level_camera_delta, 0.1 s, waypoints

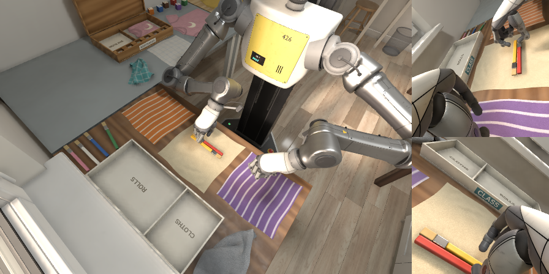R 42 729 486, 0 100 0, -67 0 -75, 10, tips 17 32 123, 18 70 124, 7 46 79, -11 44 71. L 238 661 300, 0 100 0, 100 0 -8, 9, tips 17 -32 123, 18 -69 124, 7 -47 80, -11 -44 71. Base. Camera 774, 5 83 56, 100 -6 0

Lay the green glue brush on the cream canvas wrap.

R472491508500497500499t500500500i500500500m500500501r500500501 L501500501500499500499t500499500i500500500m500500500r500500499 B500500500
